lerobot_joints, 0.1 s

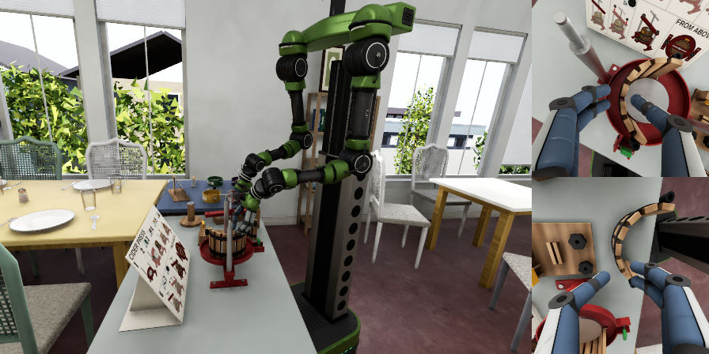R joints -12 -24 104 -15 -52 -148, 327 -180 878, -14 7 -99, -96 23 15, 28, tips 0 -23 145, 12 22 147, -12 22 147. L joints -14 -9 94 38 -54 81, 501 84 921, 48 4 -88, 5 -100 -2, 27, tips 0 23 145, 12 -22 147, -12 -21 146. Torso joints 819. Base. Camera 900 920 1386, -51 -82 -27, -86 51 5
{"right_j1.pos": -11.6, "right_j2.pos": -24.1, "right_j3.pos": 104.5, "right_j4.pos": -14.8, "right_j5.pos": -51.8, "right_j6.pos": -147.7, "right_grip.pos": 22, "right_thumb_x.pos": 0.0, "right_thumb_y.pos": -23.1, "right_thumb_z.pos": 145.3, "right_index_x.pos": 11.5, "right_index_y.pos": 21.9, "right_index_z.pos": 146.9, "right_middle_x.pos": -11.5, "right_middle_y.pos": 21.9, "right_middle_z.pos": 146.9, "left_j1.pos": -13.8, "left_j2.pos": -8.7, "left_j3.pos": 93.9, "left_j4.pos": 37.9, "left_j5.pos": -53.8, "left_j6.pos": 81.4, "left_grip.pos": 22, "left_thumb_x.pos": 0.0, "left_thumb_y.pos": 22.9, "left_thumb_z.pos": 144.9, "left_index_x.pos": 11.5, "left_index_y.pos": -21.9, "left_index_z.pos": 146.5, "left_middle_x.pos": -11.5, "left_middle_y.pos": -21.3, "left_middle_z.pos": 146.2, "t1.pos": 819.0, "forward.pos": 0.0, "left.pos": 0.0, "turn_left.pos": 0.0}

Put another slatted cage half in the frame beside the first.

{"right_j1.pos": -9.3, "right_j2.pos": -22.6, "right_j3.pos": 102.4, "right_j4.pos": -12.7, "right_j5.pos": -54.2, "right_j6.pos": -152.8, "right_grip.pos": 22, "right_thumb_x.pos": 0.0, "right_thumb_y.pos": -23.2, "right_thumb_z.pos": 145.3, "right_index_x.pos": 11.5, "right_index_y.pos": 21.6, "right_index_z.pos": 147.0, "right_middle_x.pos": -11.5, "right_middle_y.pos": 21.6, "right_middle_z.pos": 146.9, "left_j1.pos": -4.9, "left_j2.pos": -10.5, "left_j3.pos": 99.1, "left_j4.pos": 42.1, "left_j5.pos": -66.5, "left_j6.pos": 70.6, "left_grip.pos": 22, "left_thumb_x.pos": 0.0, "left_thumb_y.pos": 22.9, "left_thumb_z.pos": 144.9, "left_index_x.pos": 11.5, "left_index_y.pos": -22.5, "left_index_z.pos": 146.5, "left_middle_x.pos": -11.5, "left_middle_y.pos": -21.6, "left_middle_z.pos": 146.1, "t1.pos": 819.0, "forward.pos": 0.1, "left.pos": -0.2, "turn_left.pos": 0.0}
